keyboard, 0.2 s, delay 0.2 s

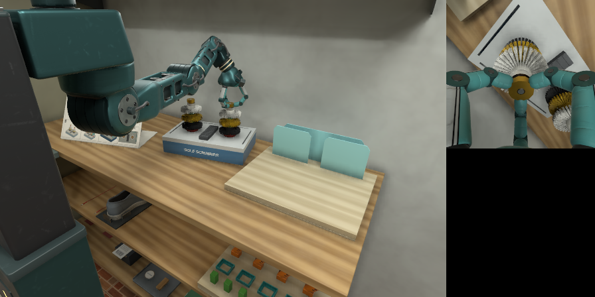R 29 361 1084, 0 100 0, -100 0 6, 27, tips 0 -21 135, 19 11 134, -20 12 135. Base. Camera 1366, 0 45 89, 100 0 0

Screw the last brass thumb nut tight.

> z9 thumb 0 -4 0 index 4 2 1 middle -4 2 0
